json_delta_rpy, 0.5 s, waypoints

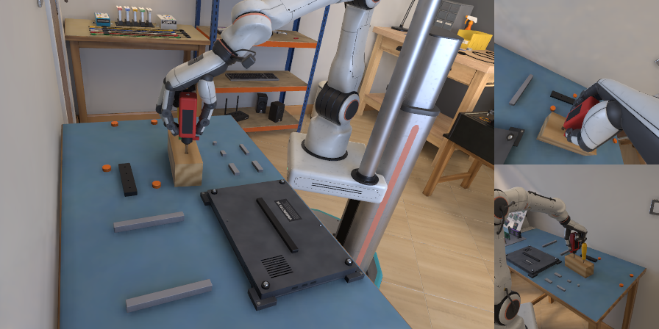R 483 371 947, 0 0 -100, 97 25 0, 35, tips 22 36 176, 33 93 178, 9 93 178, -14 58 81, -31 59 74. Base. Camera 294 1148 1345, 3 -85 -52, -99 -11 13

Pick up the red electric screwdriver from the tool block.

{"arm": {"position": {"x": -0.2, "y": 0.2, "z": 63.2}, "rotation": {"roll": 0.1, "pitch": 0.0, "yaw": 0.0}, "grip": 0.15, "thumb": {"thumb_x": 4.7, "thumb_y": 43.5, "thumb_z": -16.0}, "index": {"index_x": -2.6, "index_y": -21.8, "index_z": -7.0}, "middle": {"middle_x": -0.9, "middle_y": -22.7, "middle_z": -9.3}, "ring": {"ring_x": -0.9, "ring_y": 3.4, "ring_z": -2.5}, "little": {"little_x": 0.3, "little_y": 0.5, "little_z": -1.3}}, "base": {"forward": -0.1, "left": 0.2, "turn_left": 0.0}}
